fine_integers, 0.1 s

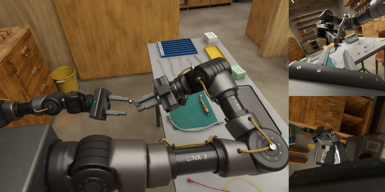R 333 -364 1059, -5 94 -35, -89 -20 -41, 15. L 362 -308 1036, -36 -93 8, -80 26 -53, 40. Camera -182 -376 1542, 76 -1 -65, -8 -99 -8
33317,-36378,105944,-17320,10112,7728,1459,36181,-30766,103605,5222,-15771,13969,4014

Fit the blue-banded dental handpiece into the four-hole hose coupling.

32976,-36201,106157,-17345,9773,7845,6,35567,-32259,103741,5232,-15777,13953,4014
